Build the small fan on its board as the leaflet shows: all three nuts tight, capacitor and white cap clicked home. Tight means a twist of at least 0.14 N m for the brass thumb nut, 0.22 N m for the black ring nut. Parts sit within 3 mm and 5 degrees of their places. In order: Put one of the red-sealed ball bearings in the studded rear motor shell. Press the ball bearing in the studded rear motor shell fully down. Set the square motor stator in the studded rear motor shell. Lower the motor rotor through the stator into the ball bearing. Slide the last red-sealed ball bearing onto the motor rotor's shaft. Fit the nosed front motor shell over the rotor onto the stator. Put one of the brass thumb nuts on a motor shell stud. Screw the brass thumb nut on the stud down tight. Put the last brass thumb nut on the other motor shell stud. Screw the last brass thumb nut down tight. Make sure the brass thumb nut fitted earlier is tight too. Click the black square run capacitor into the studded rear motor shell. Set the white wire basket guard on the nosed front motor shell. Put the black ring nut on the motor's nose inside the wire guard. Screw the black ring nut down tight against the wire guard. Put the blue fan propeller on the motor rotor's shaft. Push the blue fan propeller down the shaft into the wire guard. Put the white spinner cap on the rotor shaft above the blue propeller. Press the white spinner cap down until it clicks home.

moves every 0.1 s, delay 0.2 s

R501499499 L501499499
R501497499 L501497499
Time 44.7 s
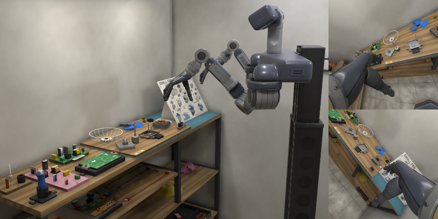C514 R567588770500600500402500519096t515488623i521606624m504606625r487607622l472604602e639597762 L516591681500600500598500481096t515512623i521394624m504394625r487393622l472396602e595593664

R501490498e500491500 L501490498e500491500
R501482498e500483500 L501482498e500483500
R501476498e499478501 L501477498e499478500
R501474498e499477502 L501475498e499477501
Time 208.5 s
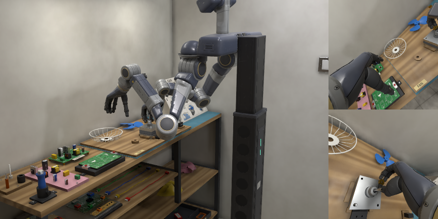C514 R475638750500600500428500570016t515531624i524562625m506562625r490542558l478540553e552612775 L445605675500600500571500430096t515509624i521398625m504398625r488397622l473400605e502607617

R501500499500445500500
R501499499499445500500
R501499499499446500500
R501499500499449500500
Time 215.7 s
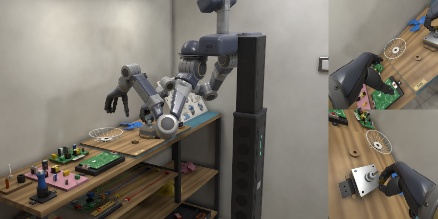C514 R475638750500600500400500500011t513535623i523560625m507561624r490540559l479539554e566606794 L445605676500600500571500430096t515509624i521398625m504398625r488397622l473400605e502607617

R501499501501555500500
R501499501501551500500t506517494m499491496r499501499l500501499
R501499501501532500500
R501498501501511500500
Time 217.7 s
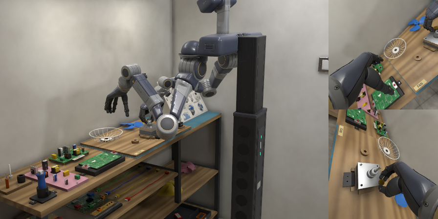C514 R475638751501600502412501453016t513531624i524563624m506563624r490542556l478542551e565602799 L445605676500600500571500430096t515509624i521398625m504398625r488397622l473400605e502607617

R501499499499463500500t502502501i500498501m500497501r500498510l501497508
R501498499l501498508
R501499500500507501500t502501500i500501500m500501500e504500502
R502500500500529500500t502509497i499498499m500498498r500501500l500501500
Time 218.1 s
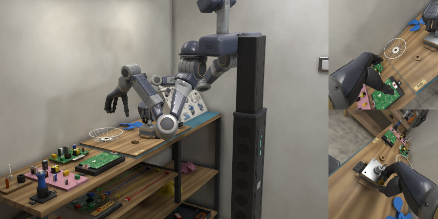C514 R475638751500600501452501412016t514531624i524562625m506562625r490540562l478539556e557594801 L445605676500600500571500430096t515509624i521398625m504398625r488397622l473400605e502607617

R503500500500542500500t502516494i499495498m500495497r500500497l501500497
R502499499500546501500t502518494i499493498m500493497r500500497l501501497
R501499498500546501500t504516494i499493497m500491496r500500497l501501497
R500499499500547501500t506517494i498492497m499490496r500500497
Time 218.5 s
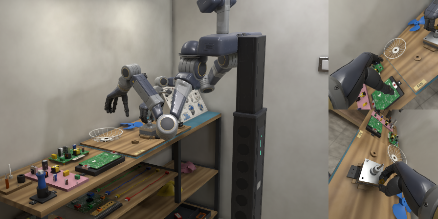C514 R476638751501600501413501450012t512535623i524561625m506562624r490540563l479539557e565598801 L445605676500600500571500430096t515509624i521398625m504398625r488397622l473400605e502607617

R499499500500550501500m499489496r500500497l500500498
R500498501500553501500t507517494i499494498r500500497l500500498e482517471
R500499500501554500500l500500498
R500499501501554500500t509518494m500491496r500501497l500501498
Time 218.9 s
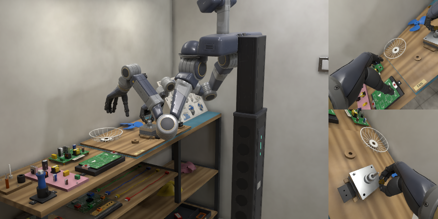C514 R475638750500600500401500512010t510535623i523560624m506561624r490540560l479540554e565606794 L445605675500600500571500430096t515509624i521398625m504398625r488397622l473400605e502607617

R501499499500554501500t510518494i498492498m500495498l500501498e461498466
R501499499501541500500
R500499498501518500500t511517494i498490497m500498499r500501499l500501499
R500499499t512514495i498492497
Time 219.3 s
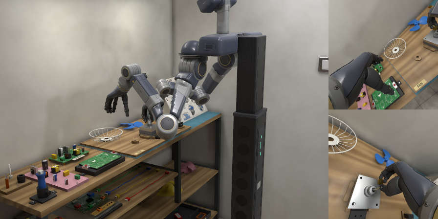C514 R476638751499600500439500580008t510536623i524561625m506557623r490541557l478541552e551609780 L445605676500600500571500430096t515509624i521398625m504398625r488397622l473400605e502607617

Rt513511497i498493498m500499500r500501499
Rt512509498i498494498
Rt505504499i499497499m500499500
Rt499500500i501499500m500501500
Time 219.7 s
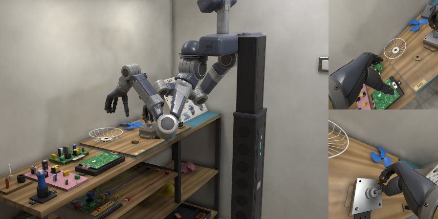C514 R476638751499600501447499585008t511536623i524562625m506557623r490542556l478542551e548608777 L445605676500600500571500430096t515509624i521398625m504398625r488397622l473400605e502607617

Rt499499500i501501500m500502500
Rt500498500i500502500m500503500
Rt501497500i500504500m500504500
Rt503493500i500505500m500507500r500498502l500499502
Rt505492501i500503500m501508501r500498506
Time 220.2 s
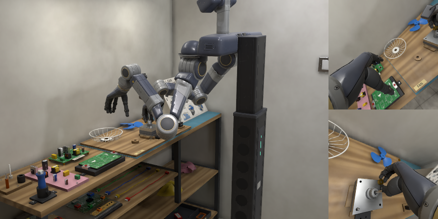C514 R475638751499600501447499585012t508534623i525563625m506559624r490542556l478542551e548608777 L445605675500600500571500430096t515509624i521398625m504398625r488397622l473400605e502607617

Rt504494501l501498505
Rt503498501i499500500l500499503
Rm500500501r500500502
R501495501t501500500m500500501r500500502l501499503
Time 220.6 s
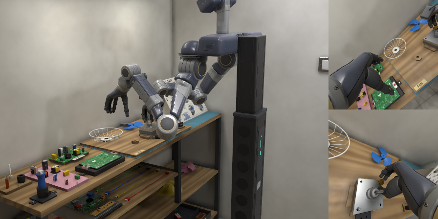C514 R475638750500600501446499584026t513526624i524568625m506568624r490540561l478541554e547608777 L445605675500600500571500430096t515509624i521398625m504398625r488397622l473400605e502607617

R501488500r500500502
R502484500r500500502l501499503
R502483500r500500502
R501487500
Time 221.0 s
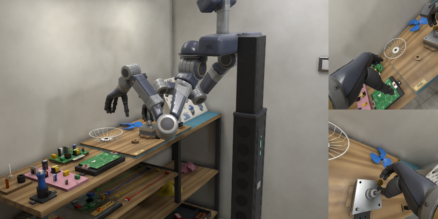C514 R475635750500600501446499584027t514526624i524568625m506568625r490540564l479539558e546607777 L445605675500600500571500430096t515509624i521398625m504398625r488397622l473400605e502607617

R501494500
hold
hold
hold
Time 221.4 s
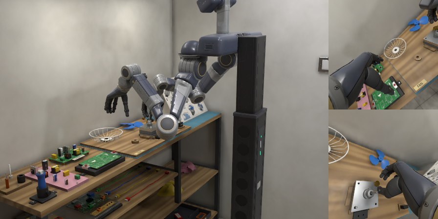C514 R475631750500600501446499584027t514526624i524568625m506568625r490540566l479539559e545606777 L445605675500600500571500430096t515509624i521398625m504398625r488397622l473400605e502607617

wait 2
R499499510500501500500t501499500i500501500m500501500
R496499521500503500500
R493499532500504500500
R491500540500504500500e506495515
R491500545500504500500e506494517
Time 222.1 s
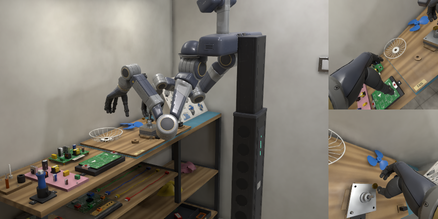C514 R474631755500600501448499585028t515525624i524568625m506569625r490540566l479539559e546605778 L445605675500600500571500430096t515509624i521398625m504398625r488397622l472400605e502607617

R491502547500505500500e507495515
R492504548500505501500e507496513
R493507547500505501500e508496512
R495511547500505500500
